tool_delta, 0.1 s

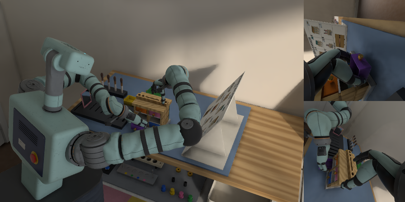R 43 788 1152, -5 100 8, -49 -9 87, 68, tips 13 -1 104, 18 79 105, 3 80 105. L -45 972 1184, 25 78 58, -91 -2 41, 53, tips 13 -6 105, 17 -72 105, 3 -72 106. Base. Camera 1799, 1 58 82, 100 -2 0

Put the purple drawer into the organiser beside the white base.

R500500500500500500499t500500500i500500500m500500500 L499500500500500500485t500492499i500506500m500502500 B500500500
